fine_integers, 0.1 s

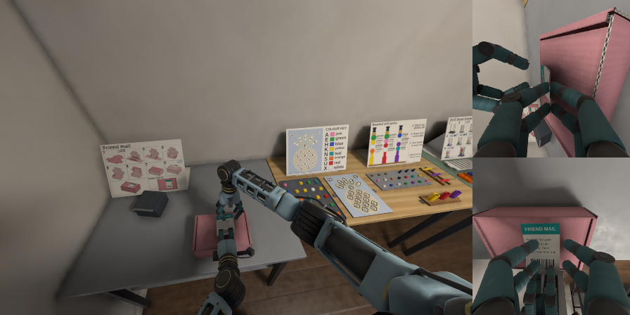R 488 -36 920, -21 5 -98, -3 -100 -4, 35, tips 19 -26 131, 19 26 132, -19 25 131, -19 -25 131. L 421 -13 893, 86 -2 -50, -50 1 -86, 0, tips 19 4 130, 19 -8 130, -19 -6 131, -19 5 130. Base. Camera 136 -12 1545, 75 -11 -65, -15 -99 0
48815,-3590,92043,-30796,450,3276,3530,1851,-2594,13149,1857,2556,13154,-1857,2541,13109,-1857,-2533,13107,42085,-1333,89336,-15722,16078,-9252,0,1879,364,13026,1857,-778,13008,-1857,-601,13081,-1857,542,13027,0,0,0

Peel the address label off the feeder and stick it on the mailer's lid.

48411,-1669,88871,-31243,530,3295,3527,1851,-2594,13146,1857,2563,13149,-1857,2544,13104,-1857,-2536,13102,41979,-1370,89157,-15889,16267,-9071,0,1875,-478,12537,1857,579,12327,-1857,972,12264,-1857,-903,12242,-3,-5,0
